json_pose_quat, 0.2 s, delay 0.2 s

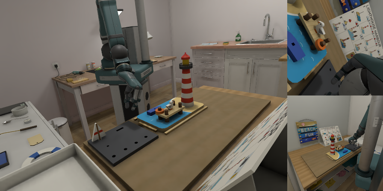R 434 285 967, 35 -16 -92, 42 91 0, 11, tips 15 28 124, 15 64 126, 6 43 74. Base. Camera 1003 603 1239, -86 -39 -34, -37 92 -12
{"arm": {"position": [0.434, 0.285, 0.967], "rotation": [0.193, 0.212, 0.957, -0.040], "gripper": 0.011, "thumb": [0.015, 0.028, 0.124], "index": [0.015, 0.064, 0.126], "middle": [0.006, 0.043, 0.074]}, "base": [0.000, 0.000, 0.000]}

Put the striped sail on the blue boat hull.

{"arm": {"position": [0.518, 0.235, 0.976], "rotation": [0.277, 0.213, 0.935, -0.061], "gripper": 0.007, "thumb": [0.015, 0.030, 0.124], "index": [0.015, 0.062, 0.125], "middle": [0.006, 0.043, 0.073]}}
